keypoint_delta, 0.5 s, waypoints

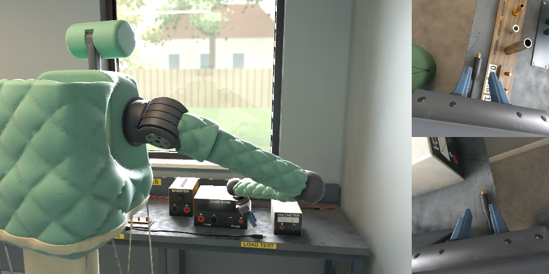R 241 678 1513, 46 89 3, -14 11 -98, 35. L -407 677 1595, -44 88 16, 14 -11 98, 34. Base. Camera 762, 0 16 99, 100 0 0

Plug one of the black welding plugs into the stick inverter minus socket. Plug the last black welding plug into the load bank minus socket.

R515565507497508477497496476 L488565514496506476497495476 B500500500
